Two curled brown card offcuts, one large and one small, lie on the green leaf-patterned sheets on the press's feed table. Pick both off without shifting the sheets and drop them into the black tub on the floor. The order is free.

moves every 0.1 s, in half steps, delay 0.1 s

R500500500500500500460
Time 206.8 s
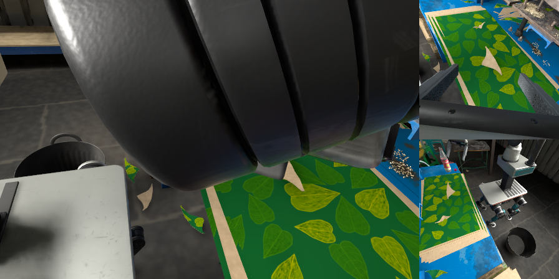C537 R527545319531562572593496464128e458433296

R504508511497498501460
R511518529495496502460
R520532553489492504460
R527542570485488504460
R533552586480484504479
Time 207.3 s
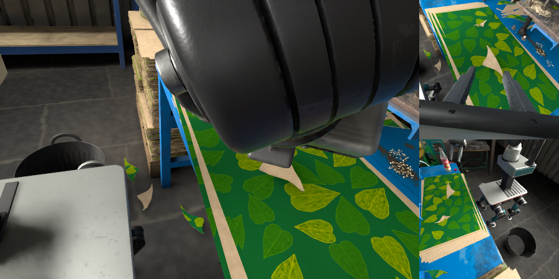C537 R529549325527566570594496467049e460433298

R538558595478484505500
R539562602478484505500
R541560603478484505500
R541562603478482505500
R541562603477482507500
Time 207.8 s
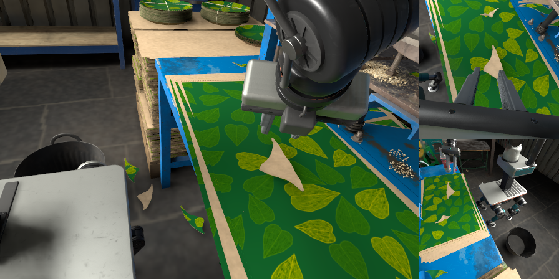C537 R537561344516576563598496480038e471439311

R541562603476482504500
R540560600478484505500
R538556595479484503500
R534552584480486504500
R529542571483488503500
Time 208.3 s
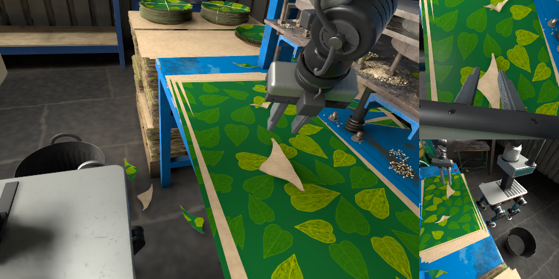C537 R547576369503587549600499495038e482450330

R523534555488492503500
R515522535493494501500
R507510519
R502502505498500499500
hold
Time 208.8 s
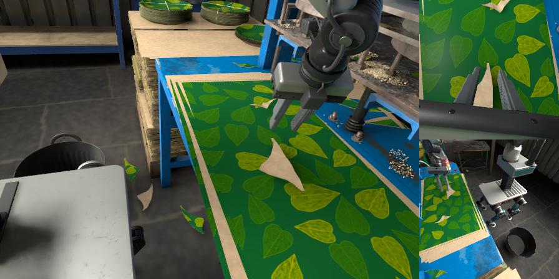C537 R551582378499591542600500501038e486459342

R500500500
hold
R500510509
R497528521
R496546533
R497554536
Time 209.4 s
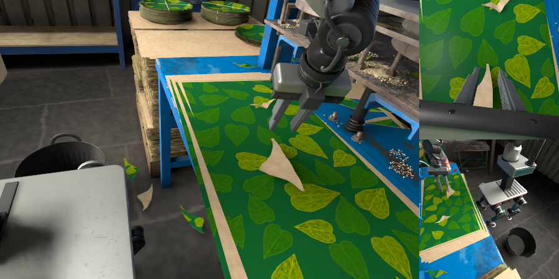C537 R551583380500591542600500501038e486460343

R499552530
R498546523
R499542513
R499540506
R500532500
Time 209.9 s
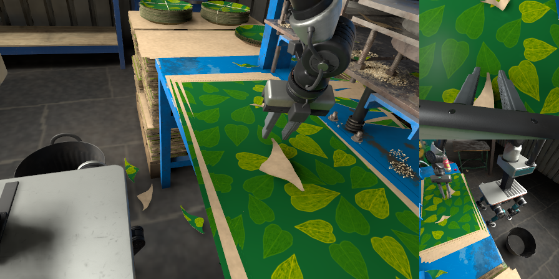C537 R550594386499591542600500501038e489468346

hold
hold
R500502500500500500497
hold
R498502499500500500497
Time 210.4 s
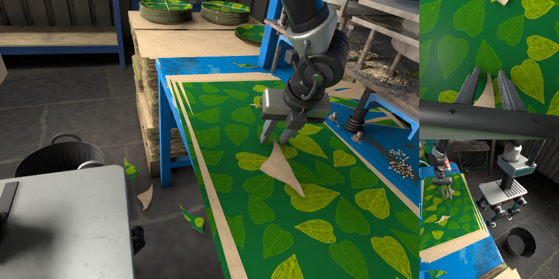C537 R550598386500591542600500501035e490470346

hold
R498502499500500500497
hold
R500502500500500500497
hold
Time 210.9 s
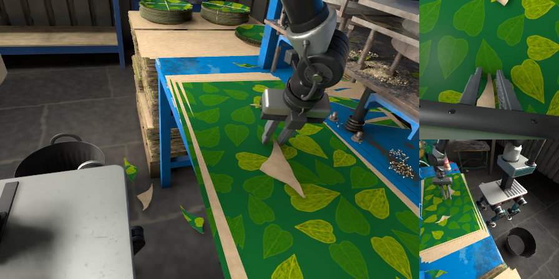C537 R550598386500591542600500501030e490470346

R499502502500500500497
hold
R499502502500500500497
hold
R500502500500500500497
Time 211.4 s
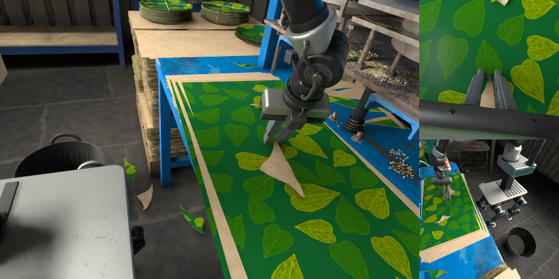C537 R550598386500591542600500501022e490470346

hold
R500502500500500500497
hold
R500502500500500500497
hold
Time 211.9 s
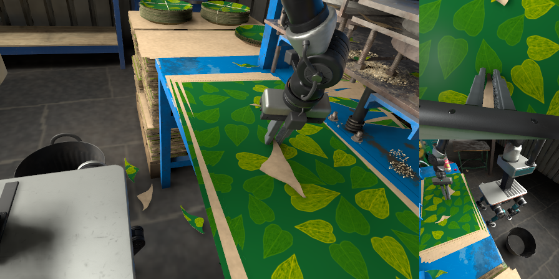C537 R550598386500591542600500501016e490470346

R500502500500500500497
hold
hold
R500488500
R500468500
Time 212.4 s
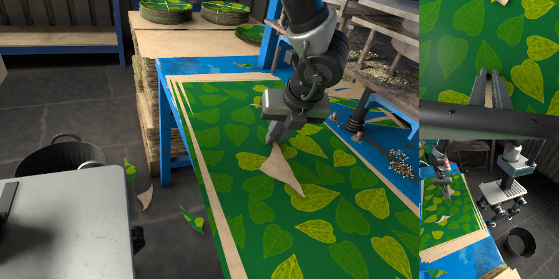C537 R550598386500591542600500501012e490470346

R499446502500500500496
R499432502500500500509
R500430500
R500438500
R500456500
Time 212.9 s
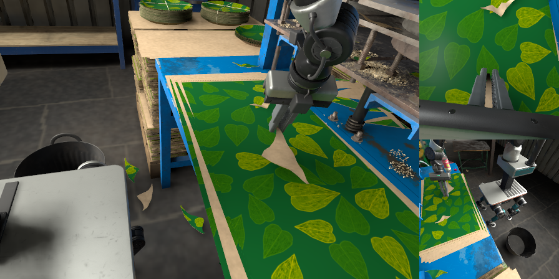C537 R550589386500591542600499501012e486462346

R500478500
hold
hold
R497500501
R478498510
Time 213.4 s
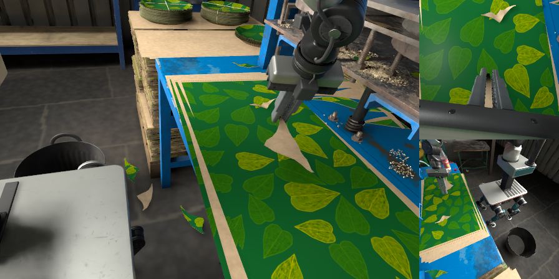C537 R550582386500591542600500501012e485459346

R456496519
R429494534
R414494539
R398494550502498501500
R387494554
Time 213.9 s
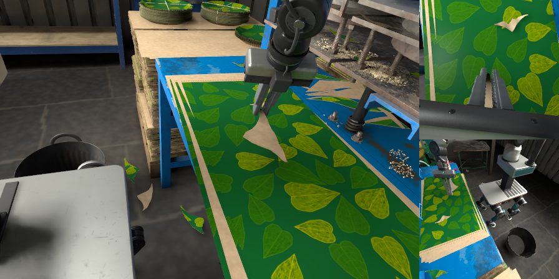C537 R537581392500591542600499501012e480452348

R384496556
R383498558502500501500
R383502558
R382506560
R383510563502500501500
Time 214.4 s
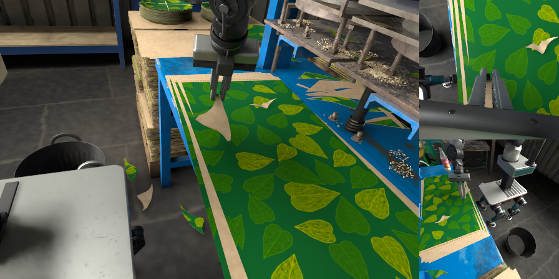C537 R511580405500590544600499501012e472442350

R386514562
R386518562
R386524562502500501500
R386528562
R389528563
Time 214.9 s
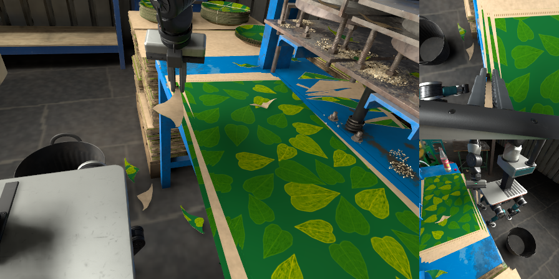C537 R485585419500590544600499501012e472442349

R393528565504500502500
R396532569
R396538567504500500500
R394544568
R396550564504500500500
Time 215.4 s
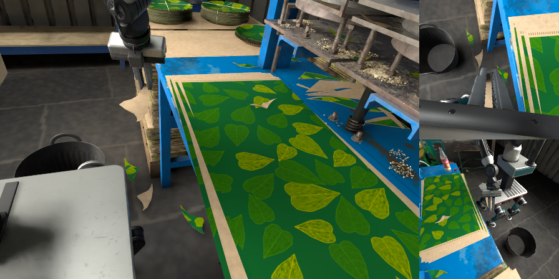C537 R461592434500589545600500501012e488464344

R398554563
R399556561
R401560562
R402564560502500501500
R402566559
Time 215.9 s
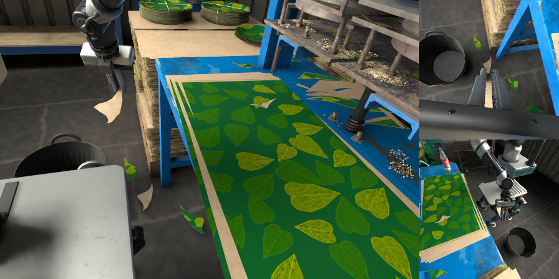C537 R440603447500588547600500501012e489487363

R403568557504500500500
R404570555e450598576
R407572554e440598572
R408574552
R408576552
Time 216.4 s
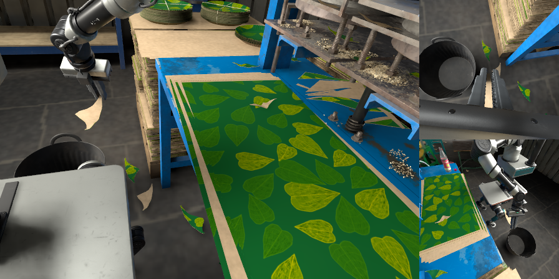C537 R418619460500588548600500501012e478508382

R409578550503498499500
R409580548504500500500
R410582547e404566555
R411584545e391548560
R411584545e376528564
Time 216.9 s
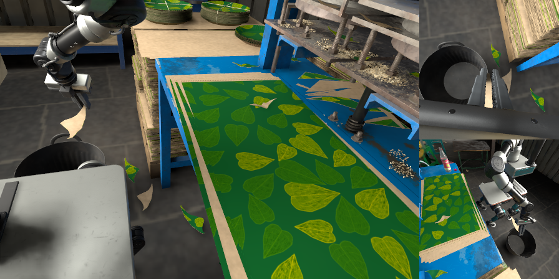C537 R398637471500587549600500500012e459526396

R411584545502498501500e364522561
R412584543e356526550
R413586541e346530537
R414582539504500502500e346542519
R421574538e351546504
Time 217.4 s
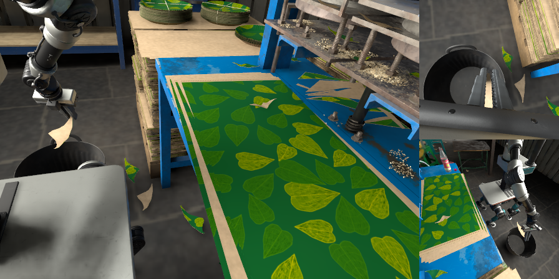C537 R376659482500587550600500501012e428533409

R430566532e367554487
R444554527503500499500e388552475
R458540520e410548472
R474524512e444530478
R488510508502500501538
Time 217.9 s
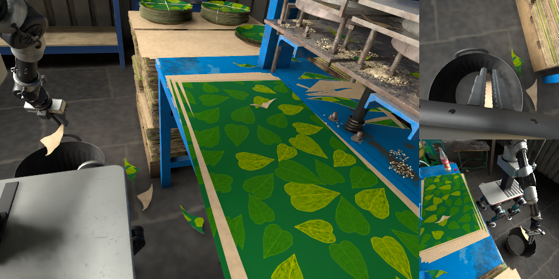C537 R362672488500586551600500501012e400544406

hold
hold
hold
hold
hold
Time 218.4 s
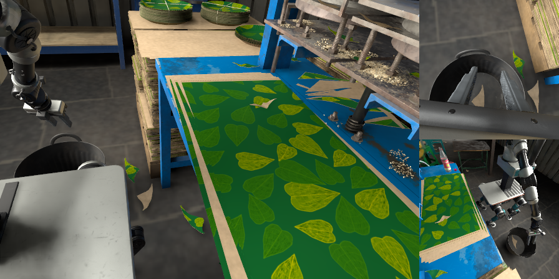C537 R361673489499585552600500501050e396546405

hold
hold
R503496499500500500484
R518482495500504500500
R535464490500508500500
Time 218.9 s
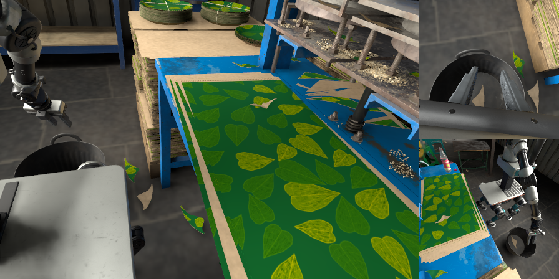C537 R362672489499585552600500501038e397546405

R556444484500512500500
R568428481500514500500
R583416477500518500500
R591408474499520497500
R597406472499520497500
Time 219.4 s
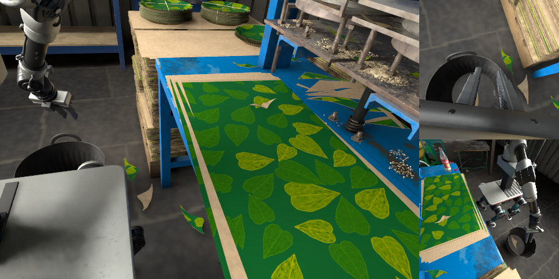C537 R376658485505585552600500490034e412530412

R597404472499520497500
R598406470500522500500
R598406470500522500500
R598408470500522500500
R599410471499522497500
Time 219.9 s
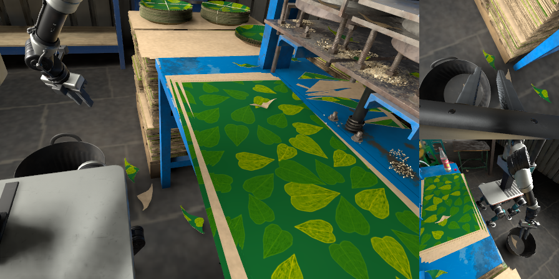C537 R397636478513585551597500475034e433510413

R600412469499520497500
R603412468499520497500e562408467
R605414469500520500500e560406460
R605416467500522500500e556412455
R607420468500522500500
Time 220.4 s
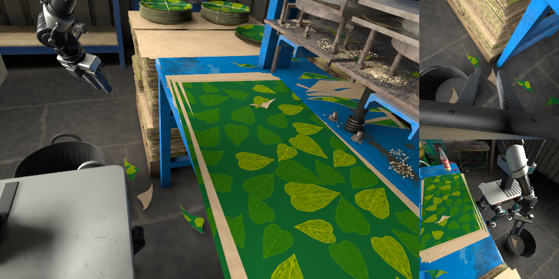C537 R420616471522584549592500460034e449490406

R608422466501522498500
R610424467501520498500
R612426468501520498500
R614432467500522500500
R617436466498522499500
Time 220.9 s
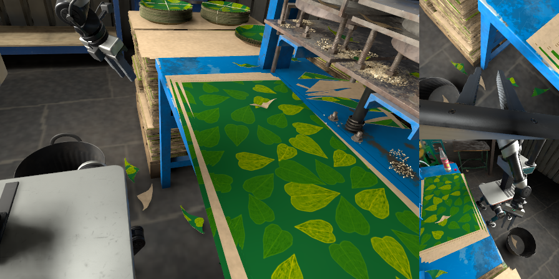C537 R445599464530584545584500446034e460472393

R620442465498522499500
R622444466501520498500
R623450467501520498500
R626454466501520498500
R628462466500520500500
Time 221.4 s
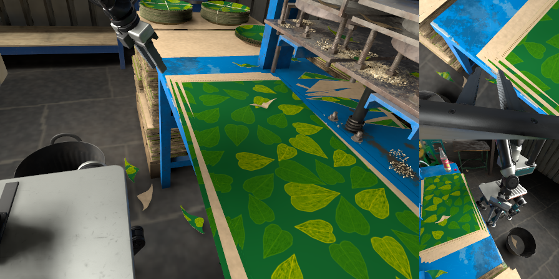C537 R469587457537584541575499434034e467458379

R632466466500522500500
R631472468501522498500
R631476468501520498500
R632484466501520498500
R635488470500520500500
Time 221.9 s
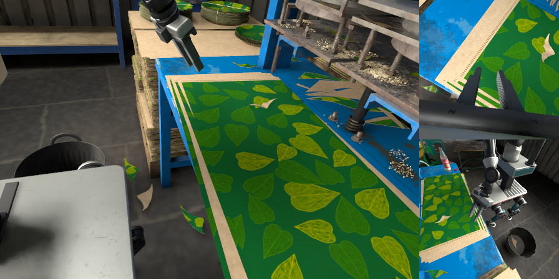C537 R501579449544583534562499422034e471452369

R635492470501522498500
R634496472501520498500
R632500471501520498500
R632504473501520498500
R621506477503518499500
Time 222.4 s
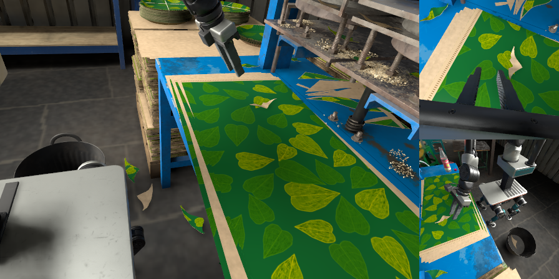C537 R532578442549583527549499413034e476456364

R607506479503516499500
R587506483501514498500
R566504486500510500500
R539502492500506500500
R518500495
